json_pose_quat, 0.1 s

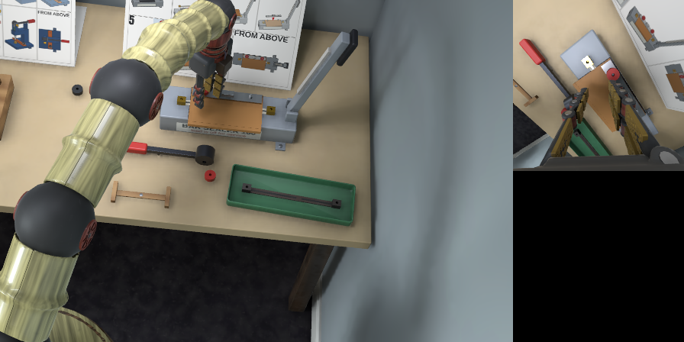R 615 -499 123, 0 0 -100, 59 -81 0, 38. Camera -391 -116 1665, 44 -24 -86, -30 -95 11
{"arm": {"position": [0.615, -0.499, 0.123], "rotation": [0.000, -0.951, -0.310, -0.002], "gripper": 0.038}}

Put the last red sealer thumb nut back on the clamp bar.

{"arm": {"position": [0.583, -0.493, 0.119], "rotation": [0.001, -0.867, -0.498, -0.002]}}
